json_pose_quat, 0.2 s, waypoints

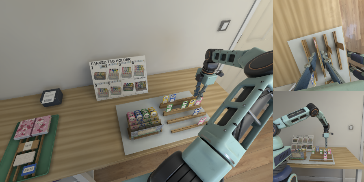R 454 -420 164, -5 0 -100, -100 0 5, 20. Base. Head -15 45. Camera -2 114 783, 68 -18 -71, -26 -97 0
{"arm": {"position": [0.454, -0.420, 0.164], "rotation": [0.018, 0.705, -0.709, -0.019], "gripper": 0.020}, "base": [0.000, 0.000, 0.000], "head": [-0.263, 0.787]}

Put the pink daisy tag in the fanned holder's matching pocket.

{"arm": {"position": [0.455, -0.452, 0.158], "rotation": [0.005, 0.706, -0.708, -0.002]}, "head": [-0.261, 0.786]}
